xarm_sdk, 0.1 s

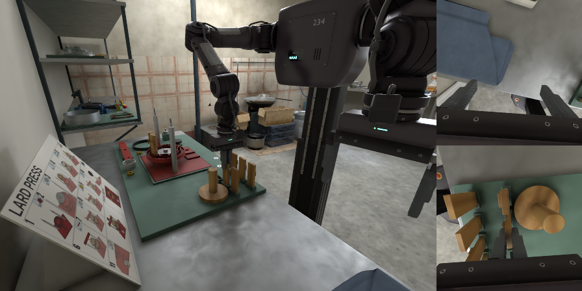R 412 -102 113, 0 1 -100, 99 -17 0, 9. L 505 331 265, 0 0 -100, 0 -100 0, 110. Base. Camera 869 387 451, -61 -71 -36, -76 65 0
right.set_servo_cartesian([411.7, -102.4, 113.0, 179.9, -0.3, 80.3])
right.set_gripper_position(67)
left.set_servo_cartesian([505.4, 330.7, 264.8, 179.9, 0.1, 0.0])
left.set_gripper_position(850)
base.move(0.0, 0.0, 0.0)

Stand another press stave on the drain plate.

right.set_servo_cartesian([412.2, -102.2, 123.3, 179.8, -0.3, 80.3])
right.set_gripper_position(0)
left.set_servo_cartesian([505.2, 330.9, 264.8, 179.9, 0.1, 0.0])
base.move(-0.1, 0.0, 0.0)
